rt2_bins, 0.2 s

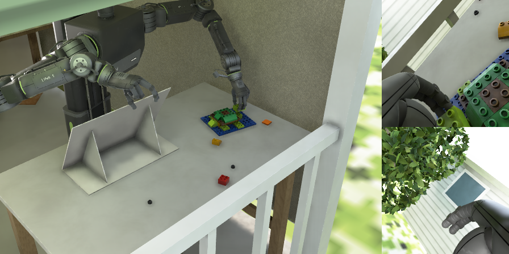R 468 -341 415, 48 13 -87, 84 22 50, 69, tips 13 -1 104, 20 80 105, 5 80 105, -8 34 55, -18 33 50. L 472 321 67, 0 -1 -100, -86 51 0, 26, tips 13 -20 104, 20 -58 105, 6 -59 105, -8 -35 47, -18 -35 43. Base. Camera 1178 -1262 1077, -43 72 -55, 86 51 0

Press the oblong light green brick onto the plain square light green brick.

0 128 128 128 128 128 128 37 128 128 128 128 128 128 128 128 128 128 128 128 128 128 128 128 128 127 129 128 129 219 128 128 128 128 128 128 128 128 128 128 128 128 128 128 128 128 128 128
